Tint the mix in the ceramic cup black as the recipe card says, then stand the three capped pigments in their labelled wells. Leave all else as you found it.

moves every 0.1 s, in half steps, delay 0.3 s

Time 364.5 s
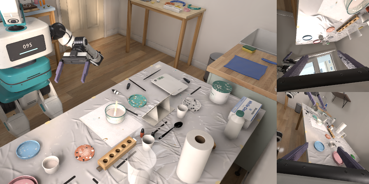C537 R348687418590539519537456418128e258698464 L424665485497537407599486491128e437693599

hold
R500494500 L500494500
R500482500e500482500 L500480500e500482500
R500466500e500464500 L500464500e499464502
R500454500e501456498 L500454500e501454498
R500448500e500454496 L500450500e505454494
R500452500e499456497 L500454500e504456495
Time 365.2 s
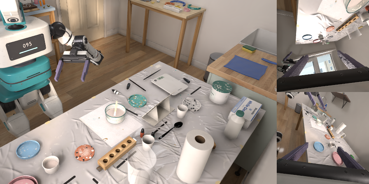C537 R348683418590539519537456418128e258694463 L424661485497537407599486491128e437689599

R500460500e500460500 L500460500e500460500
R500466500e500462504 L500466500e496464505
R500480500e501470507 L500478500e491472509
hold
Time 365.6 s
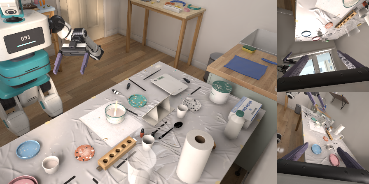C537 R348672418590540519537456418128e258684463 L424650485497538407599486491128e438679598

R500500500
hold
hold
hold
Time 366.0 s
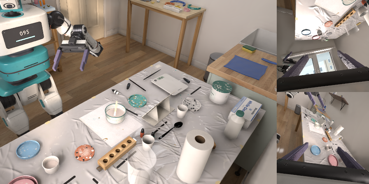C537 R348670418590539519536456418128e258680464 L424648485497538407599486491128e437676600

L500500500 B500500502
B500500506
B500500513
B501500521
R502500501 B501500528
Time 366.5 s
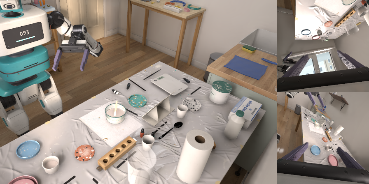C537 R349670418590539519537456418128e259680463 L424648485497537407599486491128e437676600

B501500534
B501500540
B501500546
L502500501 B501500552
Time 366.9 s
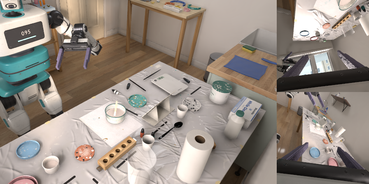C537 R358670419588539526543456421128e266680457 L428648492504537407599486498128e432676608

B501500557
R502500501 B501500562
L499500502 B502500567
B502500571
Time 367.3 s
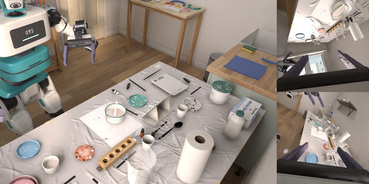C537 R377670424583539539554456428128e281680447 L436648506517537409598486513128e421676623

B502500574
B502500577
B502500579
B502501580
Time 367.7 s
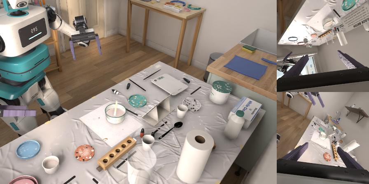C537 R402670436573539555568456441128e304680437 L442648529536537415593486533128e402676640

B502501581
B501500582
B501500583
B502500582
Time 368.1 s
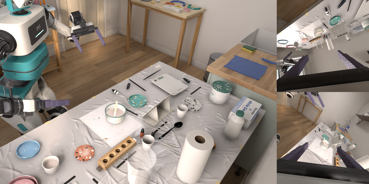C537 R428670456557539572580456460128e333680433 L443648555556537426582486555128e378676654

B502500580
B502500578
B502500575
B502500572
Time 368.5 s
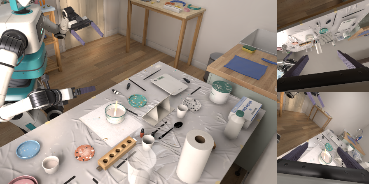C537 R448670482537540584588456481128e361680436 L437648582573537443566486574128e349676661

B502500569
B501500565
B501500560
B501500555
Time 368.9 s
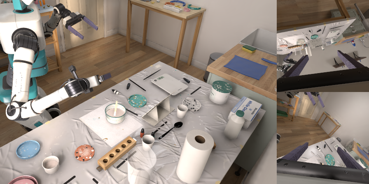C537 R460670509517540590590456502128e386680445 L427648605584537461547486587128e323676661

B501500549
B501500544
L501500498 B501500538
R501500498 B501500531
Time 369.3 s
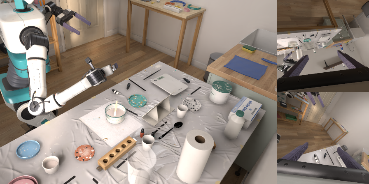C537 R464670532501540592588456518128e402680455 L415648620590537477530486594128e304676657

B501500524
B501500517
R499500497 L503500499 B500500510
B501500504
